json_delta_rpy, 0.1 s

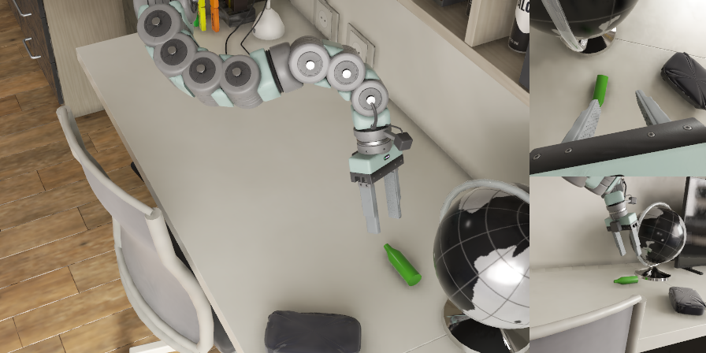R 575 -260 144, 19 -36 -92, -60 -78 18, 62. Base. Camera 415 -1364 1228, -5 74 -67, 100 6 0

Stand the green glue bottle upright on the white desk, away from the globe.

{"arm": {"position": {"x": 4.7, "y": 9.4, "z": -10.9}, "rotation": {"roll": -0.7, "pitch": -2.6, "yaw": -2.9}}}
